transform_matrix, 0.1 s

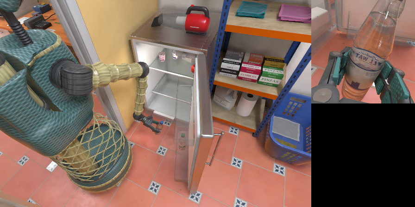R 466 -345 183, 17 -82 -54, -98 -19 -2, 57. Camera -233 -893 1541, 52 41 -75, 53 -84 -9
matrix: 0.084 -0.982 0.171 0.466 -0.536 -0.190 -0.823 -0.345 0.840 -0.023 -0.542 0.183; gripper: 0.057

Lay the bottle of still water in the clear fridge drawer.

matrix: 0.098 -0.979 0.181 0.476 -0.658 -0.200 -0.726 -0.342 0.747 -0.048 -0.663 0.214; gripper: 0.051
